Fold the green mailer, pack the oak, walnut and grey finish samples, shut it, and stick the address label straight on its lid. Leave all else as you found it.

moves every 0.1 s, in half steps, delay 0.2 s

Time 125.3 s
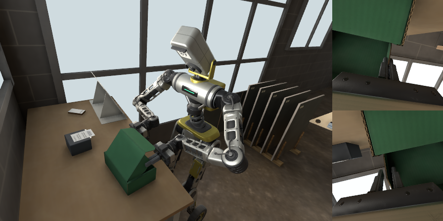C529 R452650438425516435566502425038e464645539 L488650395423516438562499422002e577620379

hold
hold
R508500506
R528496523
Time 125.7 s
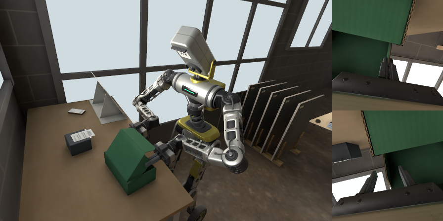C529 R452650438425516435566502425060e464645539 L488650395423516438562499422002e577620379

R538492539
R533490548e503496534
R510490553
R481490554
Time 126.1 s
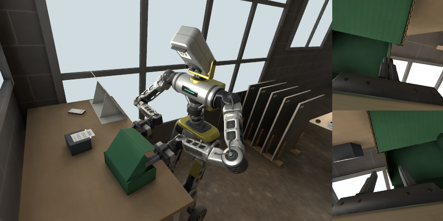C529 R458649444425516435566502425060e466646542 L488650395423516438562499422002e577620379

R453482550506498499500
R434466539517494498500
R426452514528490497500e448412534
R426446482538482495500
